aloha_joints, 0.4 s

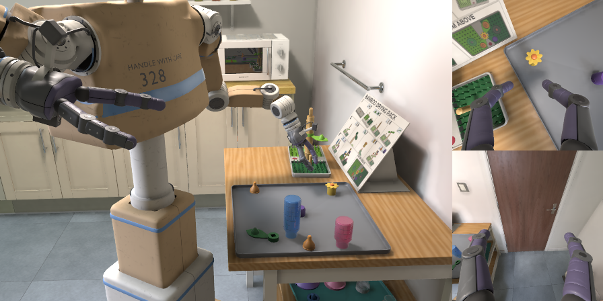R joints 34 133 -63 134 23 14 -172, 367 -418 558, 87 40 -29, 42 -91 1, 126, tips 0 -74 146, 0 74 147. L joints -16 24 39 89 -58 -39 123, 311 527 101, 52 3 -86, 5 -100 0, 50, tips 0 33 146, 0 -33 147. Torso joints 689. Base. Camera 697 -784 713, -46 80 -38, 87 49 -2
[-0.271, 0.425, 0.680, 1.561, -1.014, -0.682, 2.140, 0.39, 0.000, 0.033, 0.146, 0.000, -0.033, 0.147, 0.600, 2.315, -1.107, 2.331, 0.397, 0.243, -3.004, 1.00, 0.000, -0.074, 0.146, 0.000, 0.074, 0.147, 0.689, 0.000, 0.000, 0.000]

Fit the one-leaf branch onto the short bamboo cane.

[-0.274, 0.419, 0.678, 1.579, -1.016, -0.693, 2.147, 0.40, 0.000, 0.033, 0.146, 0.000, -0.033, 0.147, 0.602, 2.309, -1.118, 2.315, 0.401, 0.256, -3.006, 1.00, 0.000, -0.074, 0.146, 0.000, 0.074, 0.147, 0.689, 0.003, -0.026, -0.001]
